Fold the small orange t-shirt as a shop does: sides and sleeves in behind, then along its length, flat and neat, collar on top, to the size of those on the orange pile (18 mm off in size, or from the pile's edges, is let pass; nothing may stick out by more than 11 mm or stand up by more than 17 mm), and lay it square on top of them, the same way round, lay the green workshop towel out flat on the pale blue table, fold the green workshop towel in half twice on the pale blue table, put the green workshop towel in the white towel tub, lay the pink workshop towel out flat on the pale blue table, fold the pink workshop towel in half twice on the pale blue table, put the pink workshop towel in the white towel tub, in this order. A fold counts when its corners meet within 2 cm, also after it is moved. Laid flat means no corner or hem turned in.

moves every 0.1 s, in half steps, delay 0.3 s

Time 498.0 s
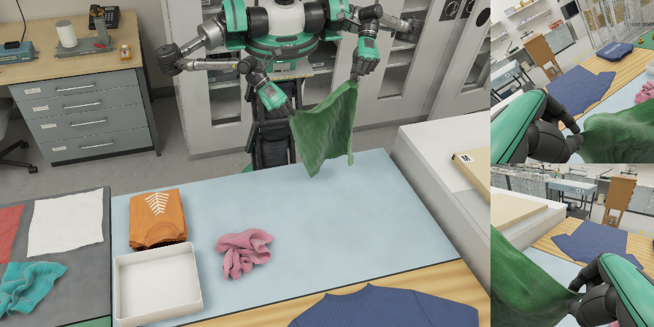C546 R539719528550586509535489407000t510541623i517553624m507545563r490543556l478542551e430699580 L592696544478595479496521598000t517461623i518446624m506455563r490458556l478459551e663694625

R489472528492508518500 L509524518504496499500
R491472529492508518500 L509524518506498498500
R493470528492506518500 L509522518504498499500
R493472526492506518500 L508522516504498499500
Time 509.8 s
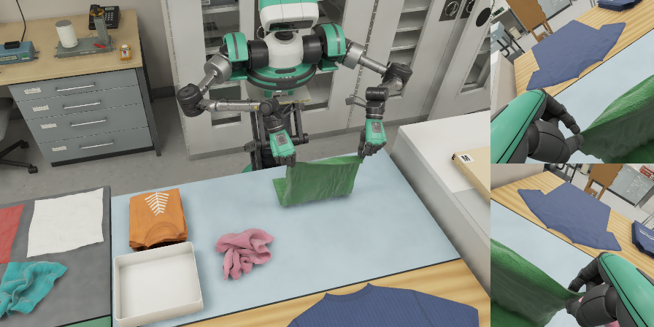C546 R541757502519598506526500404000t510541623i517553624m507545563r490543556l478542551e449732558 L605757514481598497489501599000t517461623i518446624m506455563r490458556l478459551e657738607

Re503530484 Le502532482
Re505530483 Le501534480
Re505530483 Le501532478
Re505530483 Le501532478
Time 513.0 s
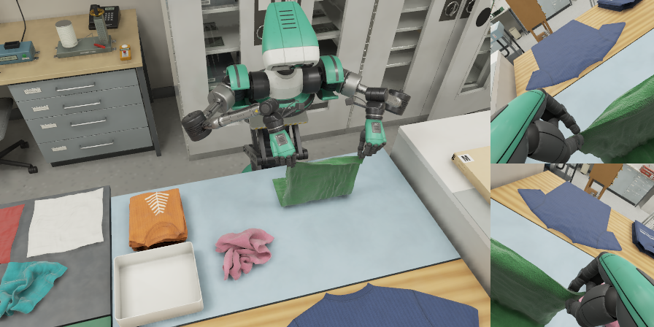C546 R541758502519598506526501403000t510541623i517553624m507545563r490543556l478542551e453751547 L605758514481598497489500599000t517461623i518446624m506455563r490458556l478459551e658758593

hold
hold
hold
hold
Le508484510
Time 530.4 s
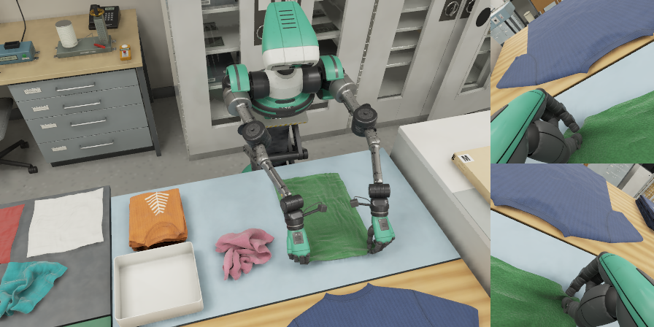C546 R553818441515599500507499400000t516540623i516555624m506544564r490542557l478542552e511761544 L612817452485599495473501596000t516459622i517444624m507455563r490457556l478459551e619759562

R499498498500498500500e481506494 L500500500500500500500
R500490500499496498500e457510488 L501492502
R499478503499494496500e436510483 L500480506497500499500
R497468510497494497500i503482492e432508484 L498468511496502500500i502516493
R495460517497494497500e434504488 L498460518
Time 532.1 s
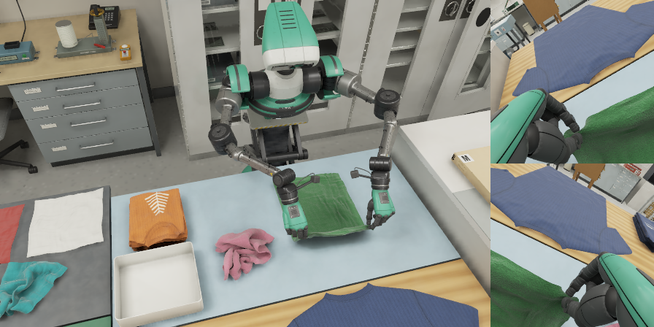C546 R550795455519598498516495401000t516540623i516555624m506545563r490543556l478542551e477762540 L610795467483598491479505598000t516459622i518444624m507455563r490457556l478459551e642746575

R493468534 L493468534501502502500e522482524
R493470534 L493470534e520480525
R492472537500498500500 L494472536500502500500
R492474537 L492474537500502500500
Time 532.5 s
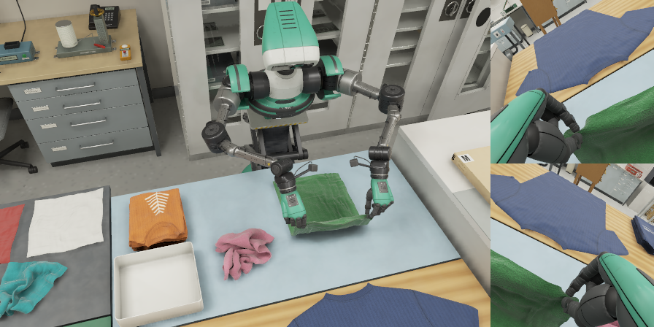C546 R549789462520598499518495402000t516540623i516555624m506545563r490543556l478542551e471761541 L609789473482598491480505598000t516459622i518444624m507455563r490457556l478459551e647743580

R493478539 L492476537
R492476537 L492478537
R491476540 L492478537
R491476540e473490508 L491476540
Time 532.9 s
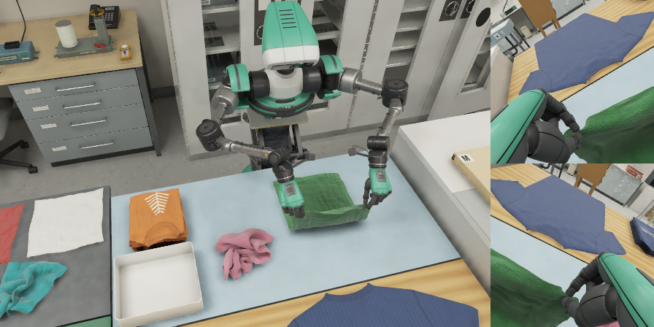C546 R547784469520598498519494402000t516540623i516555624m506545563r490543556l478542551e465759543 L607783481482598491481505598000t516459622i518444624m507455563r490457556l478459551e651741585

R492478541e475488507 L492476541
R492480541 L492480541
R491480544 L491480540
R492482541 L493484539e513490523
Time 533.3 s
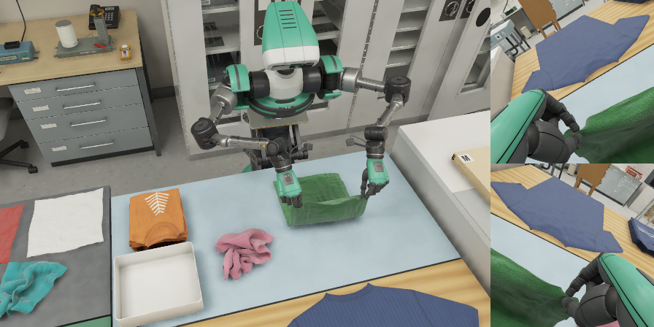C546 R546779477521598498519494402000t516540623i516555624m506545563r490543556l478542551e460758544 L606779488482598491481505598000t516459622i518444624m507455563r490457556l478459551e655740590

R492486537 L494486536e513490525
R494490530 L493490528
R495492521 L495494521
R498494511
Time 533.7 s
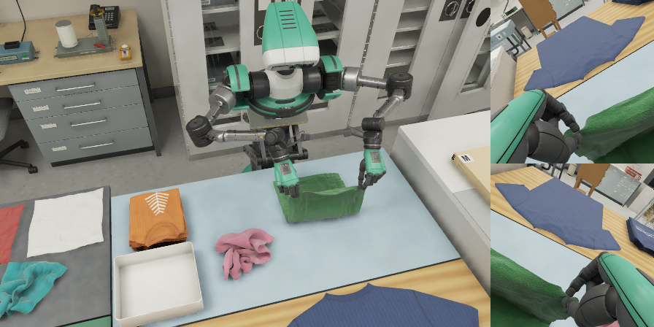C546 R544776485521598498519494402000t516540623i516555624m506545563r490543556l478542551e456757546 L604776496482598491481505598000t516459622i518444624m507455563r490457556l478459551e658738595

R500498504 L500498504
hold
hold
hold
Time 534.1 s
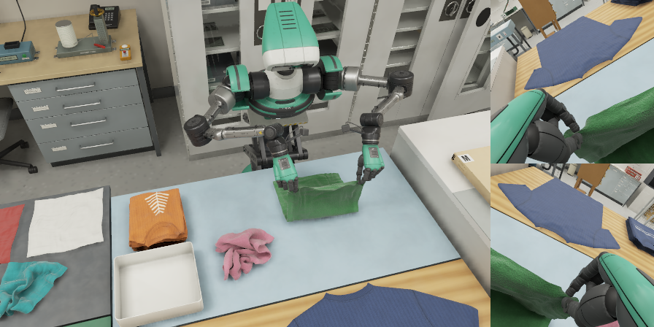C546 R543775488521598499519495402000t516540623i516555624m506545563r490543556l478542551e455757546 L604775499482598491481505598000t516459622i518444624m507455563r490457556l478459551e658738597

L500498500
hold
hold
hold
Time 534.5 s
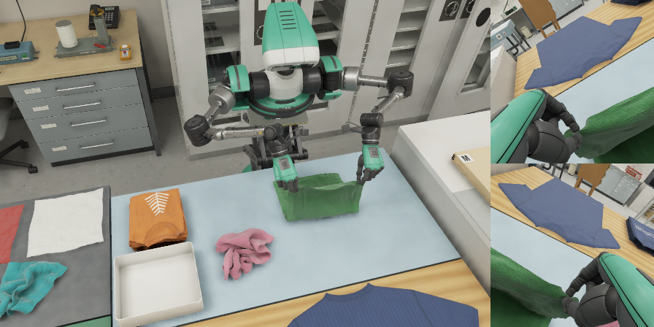C546 R543775488521598499519495402000t516540623i516555624m506545563r490543556l478542551e455757546 L604775499482598492481505598000t516459622i518444624m507455563r490457556l478459551e658738597

hold
R498500507 L498500507
R497500516502500499500 L497500514501500502500
R494502525503500501500 L496502525503500501500
R492502531503500501500 L495502532
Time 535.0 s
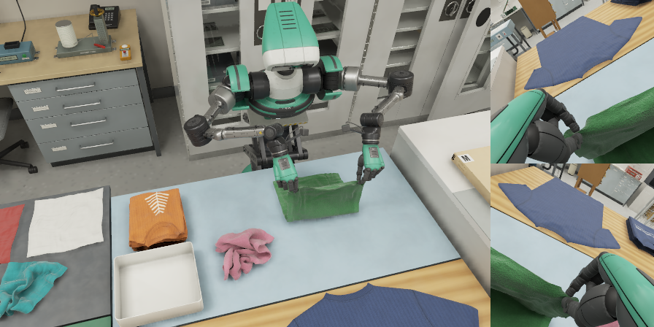C546 R543775488521598499519495402000t516540623i516555624m506545563r490543556l478542551e455757547 L604775499482598492481505598000t516459622i518444624m507455563r490457556l478459551e659738597

R492506537503500501500 L492506537503500501500
R493508539504500500500 L492508537503500501500
R491510540e481498511 L493510539504500500500
R491512540504500500500e481496511 L492512537504500500500
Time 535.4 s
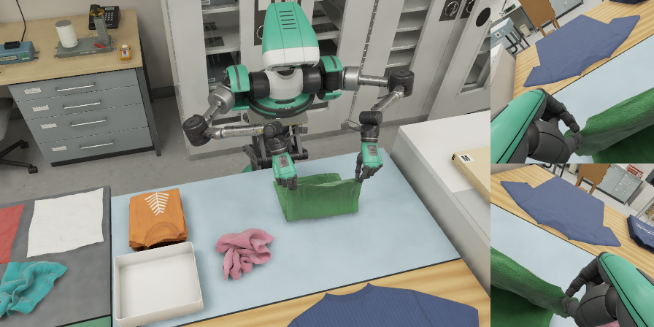C546 R542775493520598500519496402000t516540623i516555624m506545563r490543556l478542551e452757548 L603775504481598493481504598000t516459622i518444624m507455563r490457556l478459551e660739600

R493514539 L492512537
R492514537504500500500 L492514535504500500500
R492514535505500502500 L493514534
R493516532 L493518532505502502500
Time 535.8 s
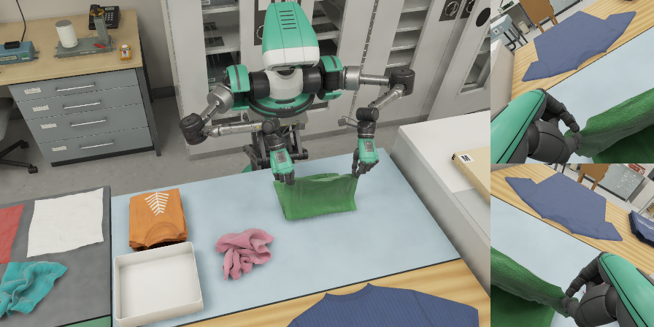C546 R541778501520598502518499402000t516540623i516555624m506545563r490543556l478542551e448757550 L601778511481598495481502598000t516459622i518444624m507455563r490457556l478459551e662740604

R495520532503498501500 L492520531
R493524532503500501500 L494524530503500501500
R492528531504500500500 L494528530503500501500
R494530530504500500500 L493530528504500500500e505500513
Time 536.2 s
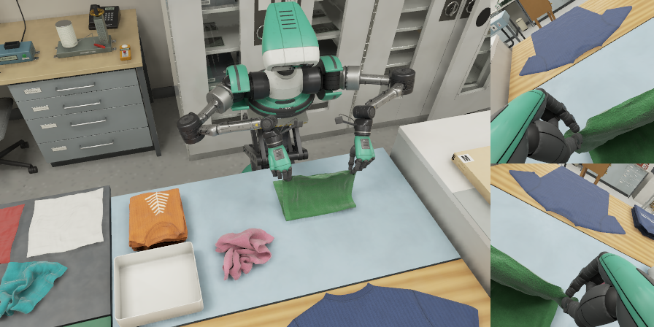C546 R539781508519598505519501402000t516540623i516555624m506545563r490543556l478542551e446759552 L600781518480598497482499598000t516459622i518444624m507455563r490457556l478459551e664742607

R493530528 L493530526e505502513
R493532528503500501500 L494530525504500499500
R493534528504500500500 L495536527504500500500
R495532527 L494534525
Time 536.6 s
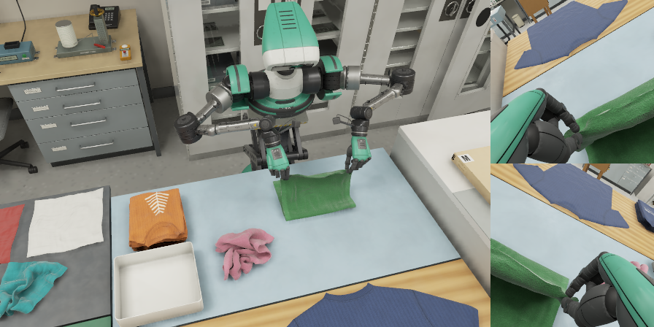C546 R538787514519598507519503402000t516540623i516555624m506545563r490543556l478542551e443761554 L599787524479598499482497598000t516459622i518444624m507455563r490457556l478459551e665742610

R497532527504500500500 L494532525503500501500
R496532525 L494532525504500500500
R494534524504500500500 L496532523504500500500
R494534524504500500500 L496534523504500500500
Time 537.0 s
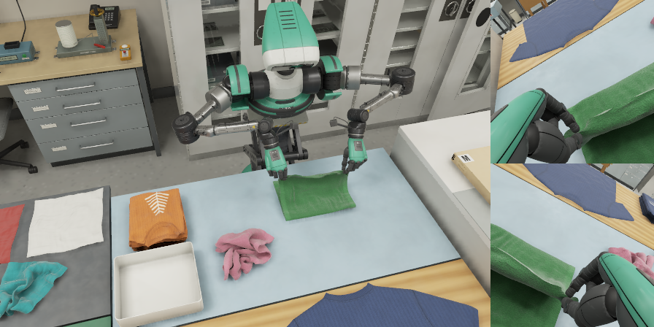C546 R537793520519598509519505402000t516540623i516555624m506545563r490543556l478542551e440763557 L598793529479598501481495598000t516459622i518444624m507455563r490457556l478459551e666745612

R496534523505500502500 L495534521504500500500
R497534520 L495536521
R497536520503500501500 L497536520503500501500
R496536518503500501500e491504510 L499536520503500501500
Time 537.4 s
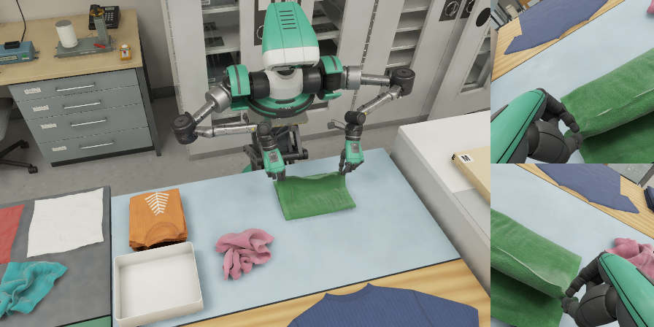C546 R536800524519598512518508402000t516540623i516555624m506545563r490543556l478542551e439765559 L597800534479598504481492598000t516459622i518444624m507455563r490457556l478459551e667747614

R496534518 L498534518
R497528514 L497530514
R498526511 L498526511
R498518507 L498518507
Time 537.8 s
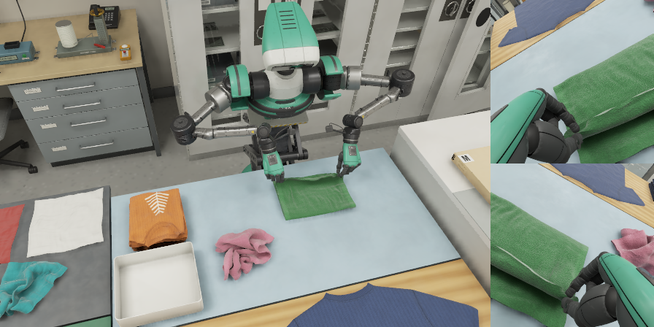C546 R535807528517598514518510402000t516540623i516555624m506545563r490543556l478542551e437767560 L596807538478597506482490598000t516459622i518444624m507455563r490457556l478459551e667749616

R500510504
R499502503 L499502503
hold
hold
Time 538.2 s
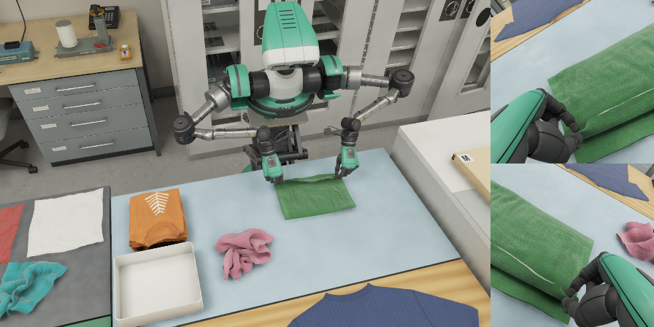C546 R535812530517598514518511402000t516540623i516555624m506545563r490543556l478542551e437768561 L596812540478597506482490598000t516459622i518444624m507455563r490457556l478459551e667751616

hold
hold
hold
hold
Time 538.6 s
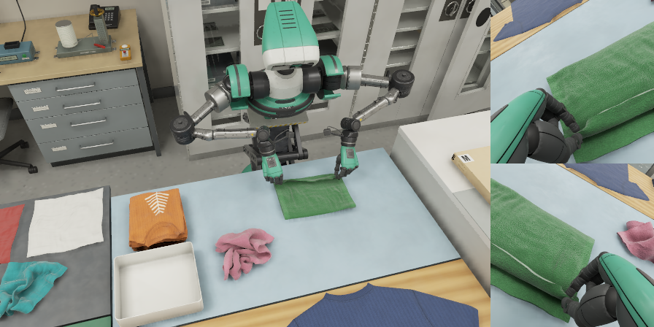C546 R535812531517598514518511402000t516540623i516555624m506545563r490543556l478542551e437768561 L596812540478597506482490598000t516459622i518444624m507455563r490457556l478459551e667751616

Lt501486495i501514495l500499499
Rt500512496i502486495m500500502r500499502l501499501 Lt500489496i500511496
Rt499502499i500497498m500498504r500497503l501499504 Lt500491497i500510497
Rt499491501i499508501m500500507r500498508l501498507 Lt500495498i500506498m500500502r500501502l500501501
Rt499489501i499509501m500499509r500499505l500499504 Lt500503500i499499500m500503504r500503504l501501503
Rt499489501i499509501 Lt500510501i499493501m499501509r500502508l501503506
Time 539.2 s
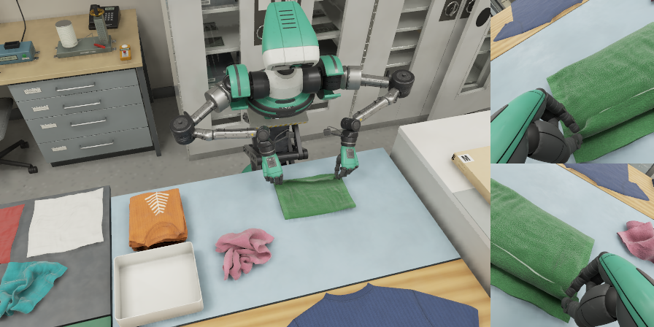C546 R535812531517598514518511402000t516539623i516556625m506544565r490541558l479541553e437768561 L596812540478597506482490598000t515460623i517444624m507455563r490457556l478458551e667751616

Rt499496501i499504500r500500502l500500502 Lt500510501i499491501m499500505r500501505l500502505
Ri500501500 Lt500508501m500500503l500501503
Rt500501500r500500502 Lt500503501i499498500m500500502r500500502l500500502
Rr500500502
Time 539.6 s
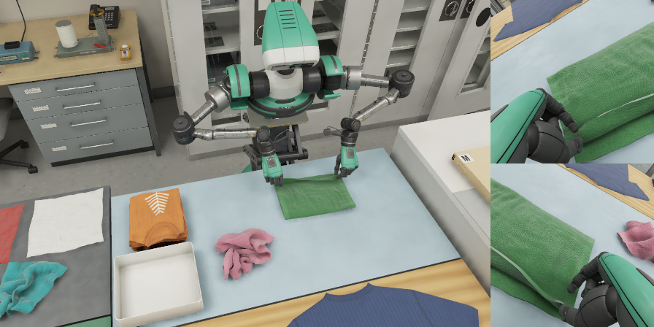C546 R535812531517598514518511402011t515528624i515565625m507543574r490540563l479540557e437768561 L596812540478597506482490598006t515468624i516438625m506457570r490460563l478461556e667751616

Rt501498500i500502500 Lt500502500i500498500m500500502r500500502l501500502
Rt500495500i499505500 Lt500505500i500495500m500500502r500500502
Rl500499501 Lm500500502
Ri500503500 Ll500500501
hold
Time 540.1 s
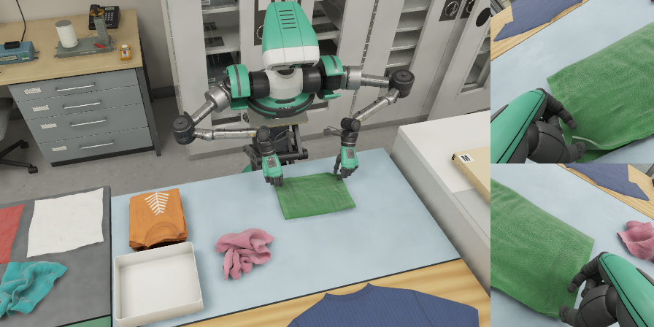C546 R535812531517598514518511402012t515528624i515566625m507543574r490540566l479540559e437768561 L596812540478597506482490598011t515472624i515434625m506457573r490460565l479461559e667751616

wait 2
R498498501502500499500 L501496504502500499500
R499494503t500499500 L501494508t500501500i500499500
R497488503504500500500 L502490512504500500500
R498484505504498500500i499501500 L503486514507500502500i500499500
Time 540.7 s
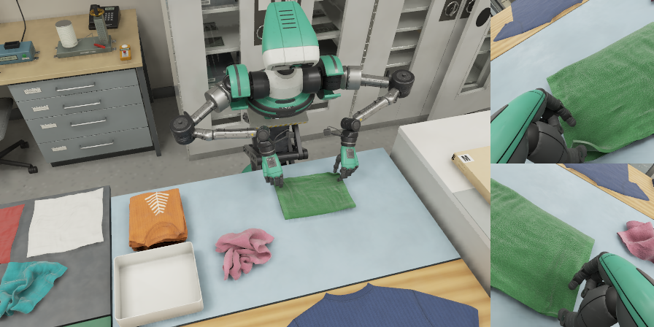C546 R535812531517598514518511402017t515524624i515570625m507543574r490540566l478539560e437768561 L596812540478597506482490598017t515476625i515431625m506457574r490460566l479461560e667751616

R499482503504500500500i500501500 L504482511507500502500
R500480500504500500500t501499500i500501500 L503478508504500500500t500501500i500499500
R502476499t500499500 L502476506
R501474497t500499500 L501474504
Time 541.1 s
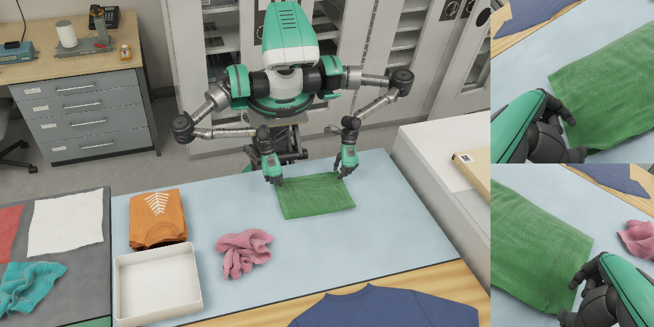C546 R534810531517597517519513403018t515523624i515570625m507543574r490540566l478539560e436767561 L596810542478597509482486597018t515477624i515430625m506457574r490460566l479461560e668750618

R504474494 L501476504
R506476493i500501500 L501476502
R504482494 L500480500
R502486495 L500484500
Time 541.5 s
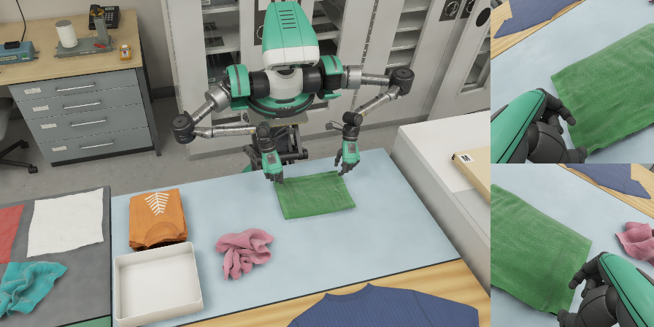C546 R534805531517597518519515403020t515523624i515571625m507543574r490540566l478539560e437766560 L597805543478597511481485597019t515477624i515429625m506457574r490460566l479461560e668749619

R503490497
R502496499
hold
hold
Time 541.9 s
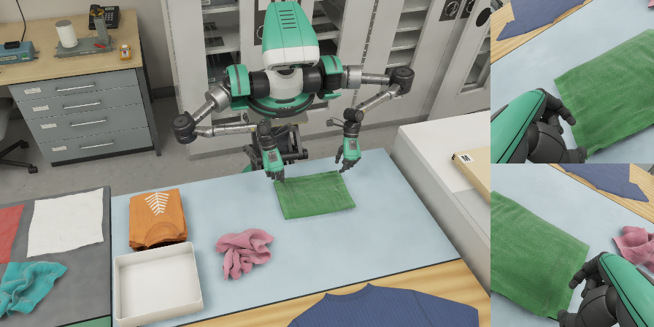C546 R535802530517597518519515403020t515522624i515572625m507543574r490540566l478539560e439765559 L597802543478597511481485597019t515477624i515429625m506457574r490460566l479461560e668749619

hold
R506496493500496500500 L500498500500504500500
R512494485498490501500 L503496501499510498500
R520490473496484501500 L505494502499516498500
R526490467496480501500 L506494504497522497500
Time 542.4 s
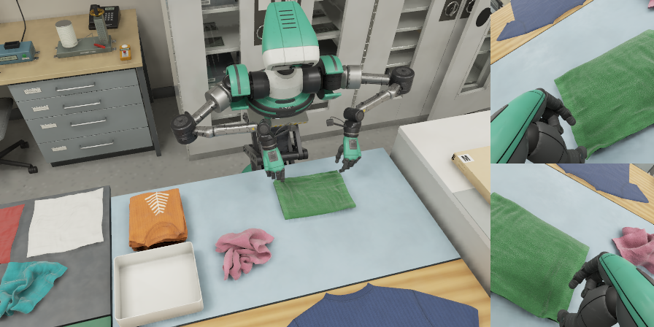C546 R536802529517597518519515403020t515522624i515572625m507543574r490540566l478539560e439765558 L597802543478597511482485597019t515477624i515429625m506457574r490460566l479461560e668749619

R532488460496476501500 L503494503497526497500
R536488459496472500500e530494476 L503494503497528497500
R538488458494470500500 L503494503497528497500
R538490458494472500500 L503494503497528497500
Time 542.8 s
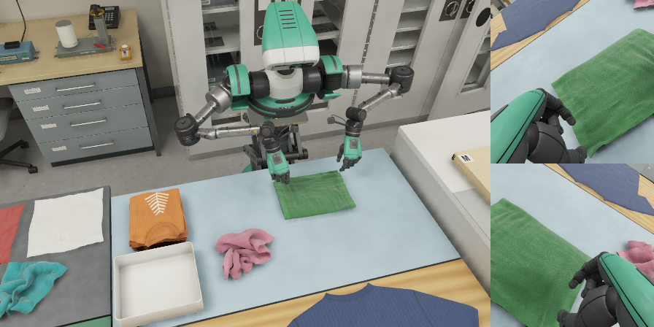C546 R541800523513597518532513406020t515522624i515572625m507543574r490540566l478539560e443765555 L598801544482598512496487599019t515477624i515429625m506457574r490460566l479461560e668749622

R539490462494472502500 L503494503497528497500
R541492466496472501500 L503496501497530497500
R540494470496470501500 L501498502497530497500
R540494470494472500500i500499500 L500498500497528497500e501494502
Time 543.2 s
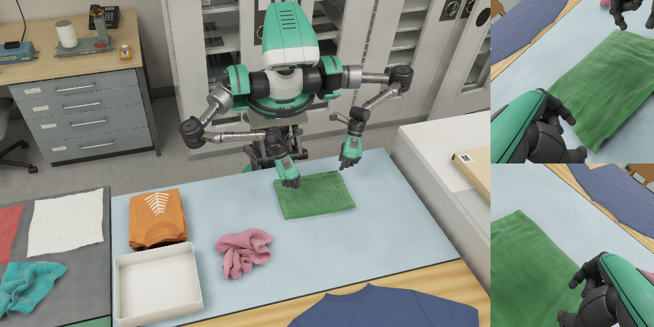C546 R548798515508598517550511414020t515522624i515572625m507543574r490540566l478539560e450764550 L599800545486598513515489598019t515477624i515429625m506457574r490460566l479461560e669750624

R539494473494472500500 L499498503497528497500
R541496478494472500500 L498496501495530498500
R541498483494472502500 L499498503497530497500
R542498487494472502500 L500498500497528497500
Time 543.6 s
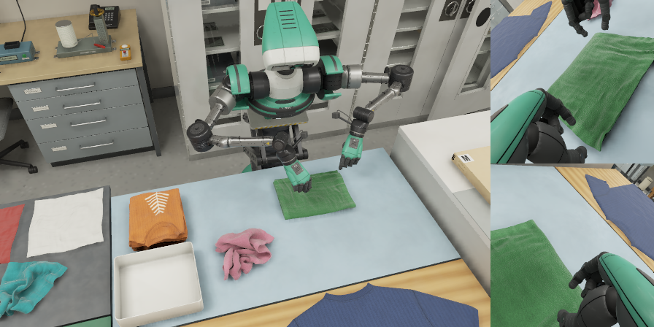C546 R556797508504599516566509426020t515522624i515571625m507543574r490540566l478539560e458764546 L599799545491599513534490594019t515477624i515429625m506457574r490460566l479461560e669749625

R541498489496472500500 L498500501497528499500
R542498493495470498500 L497500499496528500500
R545500494495470498500 L497500499496528500500
R551500498495472498500 L495502498494528500500
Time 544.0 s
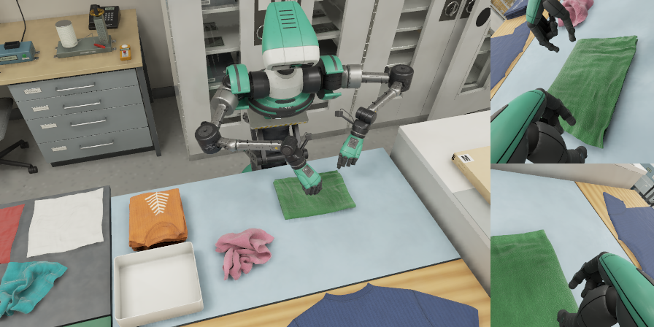C546 R564797505500599513580508440020t515522624i515571625m507543574r490540566l478539560e467764543 L599799545496599512552492585019t515477624i515429625m506457574r490460566l479461560e669749624

R555502499495472498500 L492504496494528500500
R556504501495472498500 L492504495494528500500
R558506500495472498500e552496491 L489504493496528500500
R558506500495472498500 L489506493496526501500e497494480
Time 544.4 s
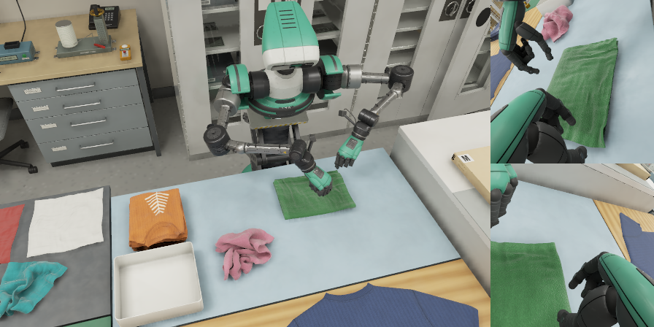C546 R574797504499600510590505457020t515522624i515571625m507543574r490540566l478539560e476765541 L598800544498600509568495573019t515477624i515429625m506457574r490460566l479461560e669750623

R556508501494472496500 L489508493496526501500
R555508503494472496500 L490506491494528500500
R551510505495472498500 L487508494494528500500
R546512504495470498500 L489508493494528500500
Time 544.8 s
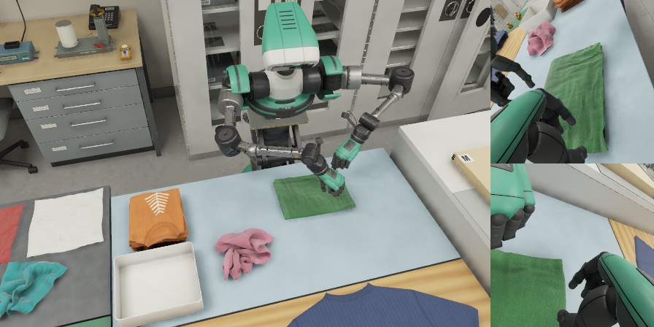C546 R585798504499600506597503476020t515522624i515571625m507543574r490540566l478539560e487765540 L596801543499600506580497559019t515477624i515429625m506457574r490460566l479461560e668749619

R539514503495470498500 L490512495496528500500
R533516503495472498500 L492514496496526500500
R527518503495474498500 L493516498496524501500
R521524505495478498500 L496520500496522501500
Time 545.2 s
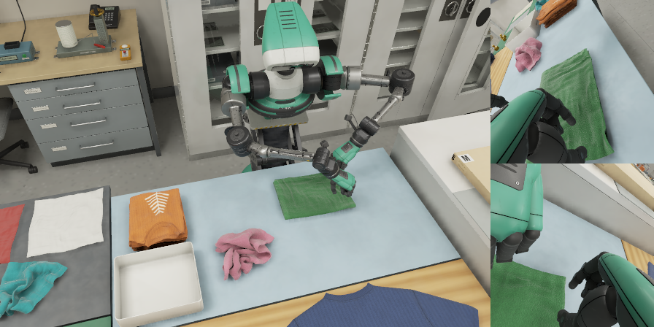C546 R595801505499600503600501496020t515522624i515571625m507543574r490540566l478539560e498765541 L594803541500600502591499542019t515477624i515429625m506457574r490460566l479461560e667749615

R514534503497482499500 L496530500498518501500
R508542504499488498500 L496538500499512498500
R503540503500492500500 L498536501500508500500
R501530502500494500500 L498528501500506500500
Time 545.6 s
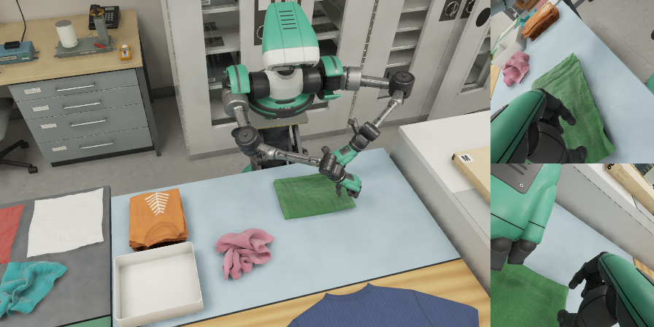C546 R599806505500600500599500512020t515522624i515571625m507543574r490540566l478539560e505767542 L593807541500600500596500528019t515477624i515429625m506457574r490460566l479461560e666751611

R501514502
R501506502 L500504500
hold
L500500500
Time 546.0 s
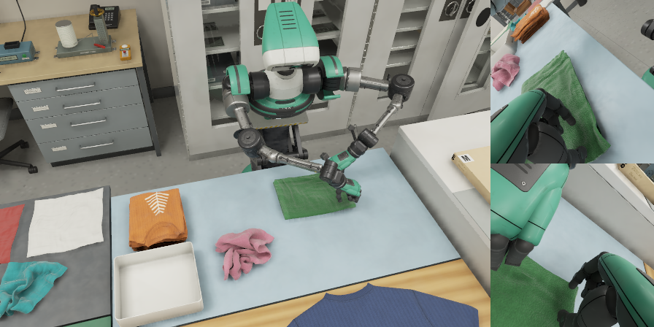C546 R600812506500600500599500517020t515522624i515571625m507543574r490540566l478539560e506770543 L592813541500600500597500523019t515477624i515429625m506457574r490460566l479461560e666752610

hold
R501500502 L501502502
R501504502 L503504503
R500508500 L507506502
R500510500 L507506502
R500508500 L505506502
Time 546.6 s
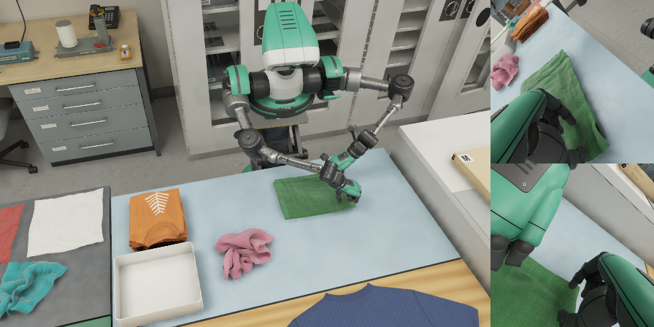C546 R600813506500600500599500517020t515522624i515571625m507543574r490540566l478539560e507770544 L593814541500600500597500524019t515477624i515429625m506457574r490460566l479461560e666752610

hold
hold
hold
L500500500
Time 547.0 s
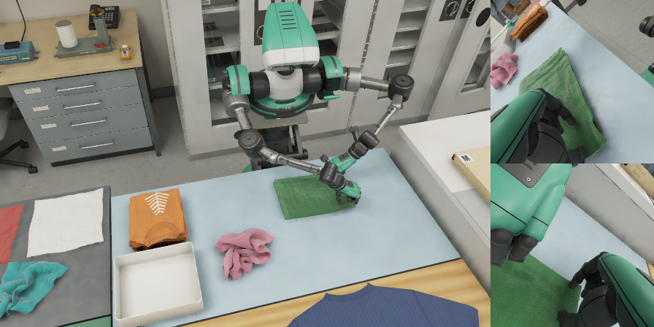C546 R600814506500600500599500517020t515522624i515571625m507543574r490540566l478539560e507771544 L594815541500600500597500524019t515477624i515429625m506457574r490460566l479461560e666753611

R499502503 L500502500
R498504501 L500504500
R500506500 L500506500
R500506500 L500506500
R501506502 L500506500
hold
